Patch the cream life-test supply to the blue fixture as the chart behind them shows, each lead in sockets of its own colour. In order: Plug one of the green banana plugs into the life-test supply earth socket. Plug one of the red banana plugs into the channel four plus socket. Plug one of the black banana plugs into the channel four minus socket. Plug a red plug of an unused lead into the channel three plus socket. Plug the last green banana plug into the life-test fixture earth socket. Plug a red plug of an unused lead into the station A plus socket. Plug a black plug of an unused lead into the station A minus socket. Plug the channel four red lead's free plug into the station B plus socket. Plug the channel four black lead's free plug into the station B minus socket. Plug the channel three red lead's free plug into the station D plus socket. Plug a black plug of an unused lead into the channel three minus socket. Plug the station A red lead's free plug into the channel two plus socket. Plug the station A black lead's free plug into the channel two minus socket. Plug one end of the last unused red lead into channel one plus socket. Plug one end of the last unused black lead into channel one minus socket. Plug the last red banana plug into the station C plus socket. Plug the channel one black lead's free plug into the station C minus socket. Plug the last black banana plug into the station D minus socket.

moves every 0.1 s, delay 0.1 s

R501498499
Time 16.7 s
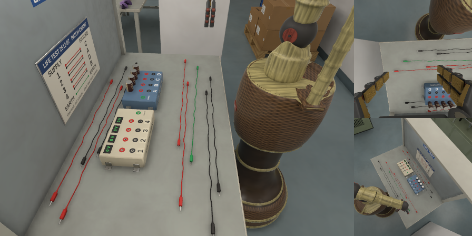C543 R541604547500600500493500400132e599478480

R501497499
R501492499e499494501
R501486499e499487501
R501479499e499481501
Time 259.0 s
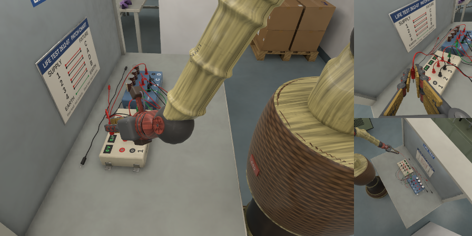C543 R453615365434554552572526564011e554491340

R518522524516492508500
R511527523516492508500
R504530521516492508500
R498533518515493507500
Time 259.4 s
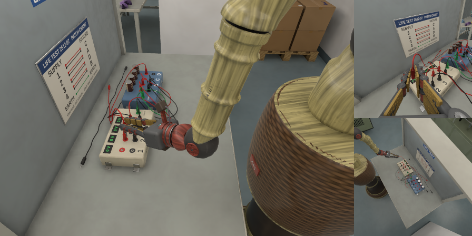C543 R461625375421531553559516579011e544503342

R492533515514493506500
R488532511512494506500
R486532508511494505500
R487529505507496503500
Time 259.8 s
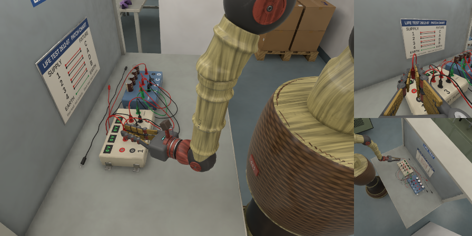C543 R458639381414513549550505587011e534527348

R489525504503499501500e478532505
R492518503
R495514502
R497506501e489508501
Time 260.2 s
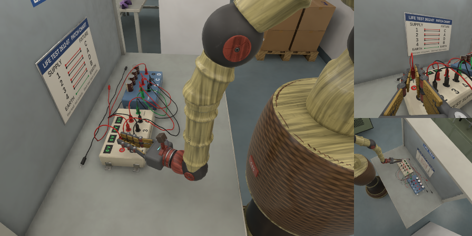C543 R453650382412507547547501588011e527542350

R500503501e490504501
Re495501501
hold
hold
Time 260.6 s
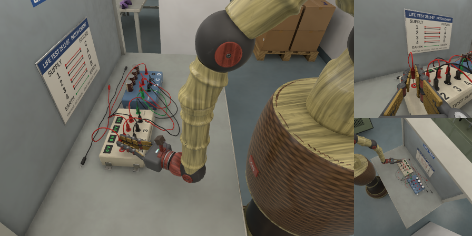C543 R452653382412507547547501588011e525544350

hold
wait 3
R500502501
R500505502501500500500
R501506502
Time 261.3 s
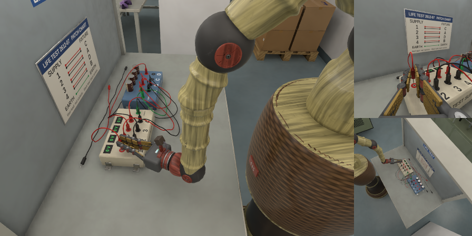C543 R451653383412507547547501588011e524544350

R501505501
R501503501
R501503501
R501503500
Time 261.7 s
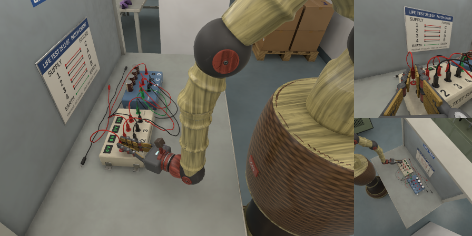C543 R451656383412507547547500588011e524547351

R501502500
hold
hold
R501503500499500499500
R501507500
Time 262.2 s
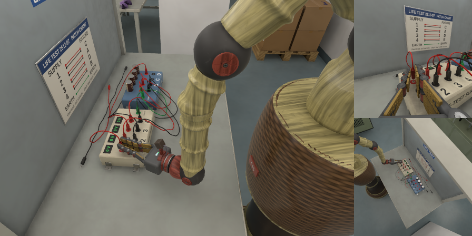C543 R451657383412506547547500588011e524549351

R501509500499500498500
R501510500
R501510500
R502512501498499497500
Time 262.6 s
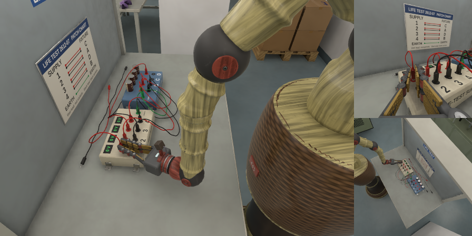C543 R451659383412507547547500588011e524551350

R502511501
R502512500
R502512500498500496500
hold
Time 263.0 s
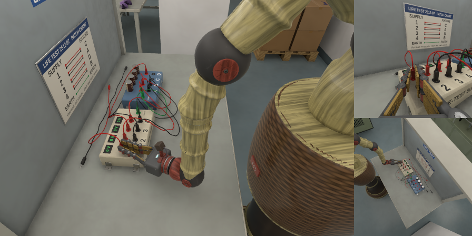C543 R451660383412506547547500588011e523552351

R501508500498499497500
R501503500499499498500
R501500500
R501497500500499499500
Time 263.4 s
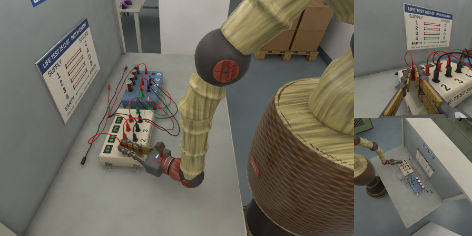C543 R451660383412506547547500588011e523552350

hold
R501497500
hold
hold
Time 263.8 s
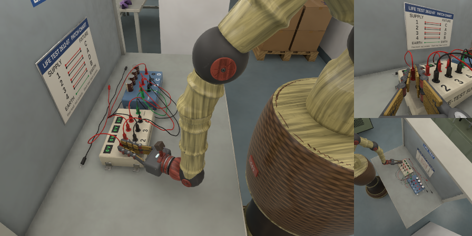C543 R451660383412507547547499588011e524551351

R501497500500500501511
hold
hold
hold
hold
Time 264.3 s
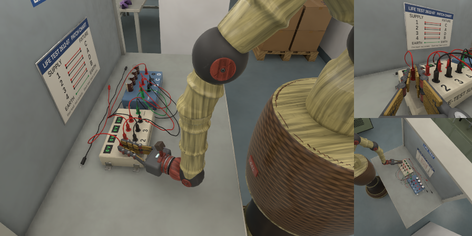C543 R451660383412507547547500588011e524551351

hold
hold
hold
R505499498
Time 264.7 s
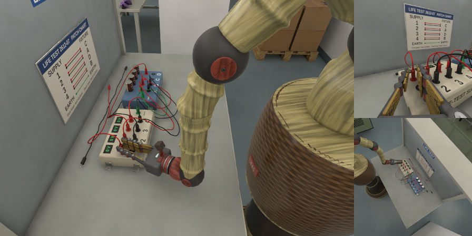C543 R451659383412507547547500588022e524551351

R512497495
R521494490
R528488486
R529476486499503499500
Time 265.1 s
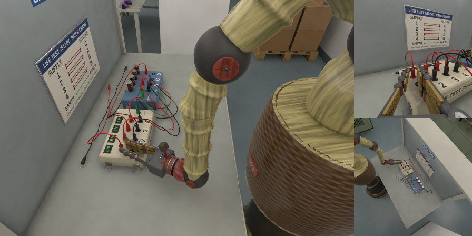C543 R456659381412507547547500588022e525550349

R526462489497510496500
R519452493495515494500
R513450496494517493500
R507453500493517493500
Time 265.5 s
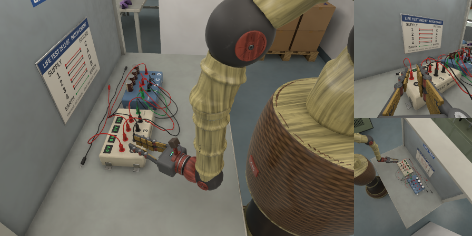C543 R466648376416512554554500584022e528532338

R504455501492517492500
R502458502490516492500
R500460501490515492500
R494464501489515492500
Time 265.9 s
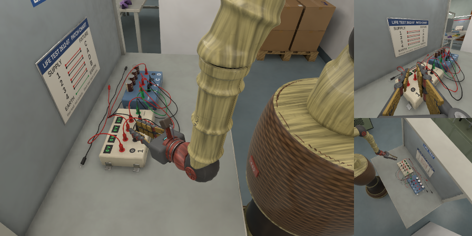C543 R469627375435530570574502568022e534504332

R486469500488515492500
R478477501488514492500
R472486501487513492500
R468494502486513492500
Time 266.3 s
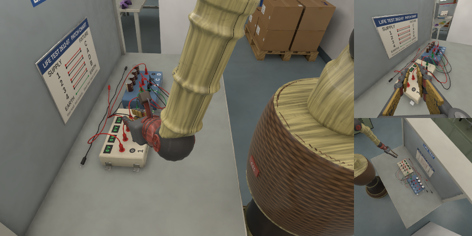C543 R464615375454548575586502551022e536486333

R468498502486512493500
R469501502485511494500
R470503503485510494500
R470504503484509494500
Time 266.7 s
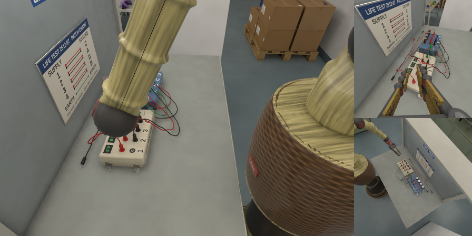C543 R450615375473567569594501535022e528482337

R470506502483509495500
R469508502483509496500
R469510503483508496500
R469512502483508496500
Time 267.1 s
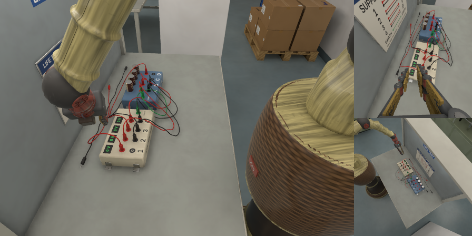C543 R437618376488583554598500522022e518484343

R469514502482507497500
R471519502482507498500
R472523502482507499500
R474528501481507499500
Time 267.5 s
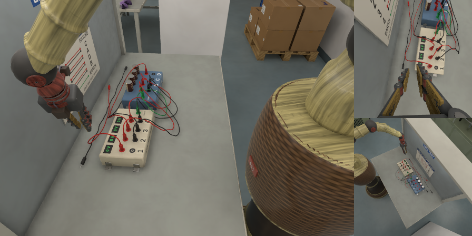C543 R423625377498595532599498511022e507492352

R476534501481506500500
R479540501482506501500
R484546500482506502500
R490546499485504502500
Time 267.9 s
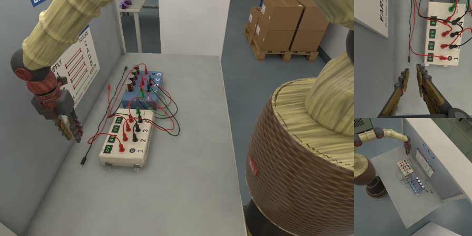C543 R413637377501600509600498503022e498510362

R495544499491502501500
R498537499496501501500
R501531499499501501500
R502523499e494526500
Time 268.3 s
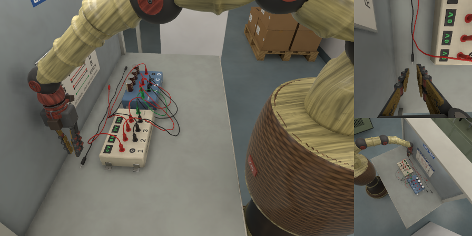C543 R408658377501600491600499498022e494529368

R502517499
R502510499
R503505499
hold
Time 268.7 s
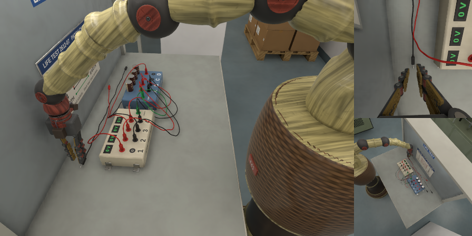C543 R407665377500600491600500497022e492535368

hold
hold
hold
hold
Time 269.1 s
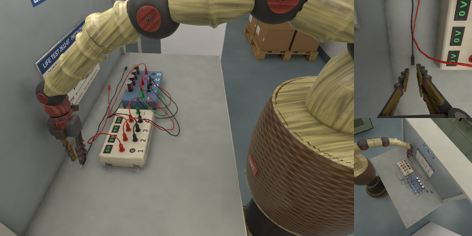C543 R408666377500600491600500497022e493535368

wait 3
R502497499
hold
R502498499
hold
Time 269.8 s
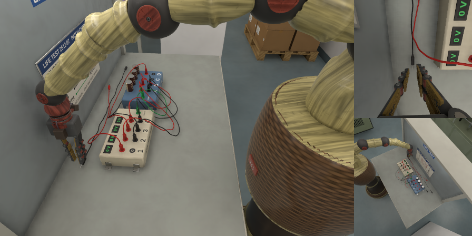C543 R408666377500600491600500497022e493535368

R502499500
R502502507
R502506514500501500500
R503512516500502500500
